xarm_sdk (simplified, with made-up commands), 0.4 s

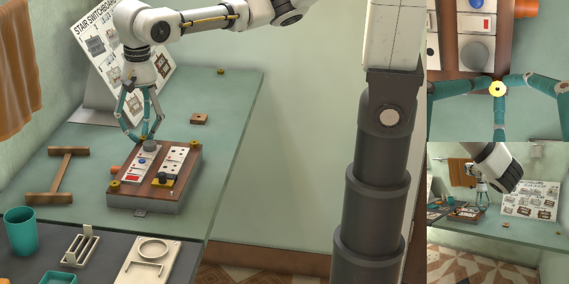R 536 -186 53, 0 0 -100, 89 -45 0, 17, tips 0 -15 198, 13 5 198, -12 9 199. Base. Camera 88 1057 779, 19 -85 -49, -98 -21 -1
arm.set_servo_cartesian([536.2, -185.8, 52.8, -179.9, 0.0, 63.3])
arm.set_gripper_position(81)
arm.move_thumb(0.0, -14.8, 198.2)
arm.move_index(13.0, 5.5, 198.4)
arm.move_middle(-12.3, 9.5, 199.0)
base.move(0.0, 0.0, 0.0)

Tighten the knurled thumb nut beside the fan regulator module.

arm.set_servo_cartesian([534.8, -186.9, 53.6, -179.9, 0.0, 69.4])
arm.set_gripper_position(22)
arm.move_thumb(0.0, -15.7, 198.2)
arm.move_index(13.1, 5.7, 198.5)
arm.move_middle(-13.0, 9.5, 199.6)
base.move(0.0, -0.1, 0.0)
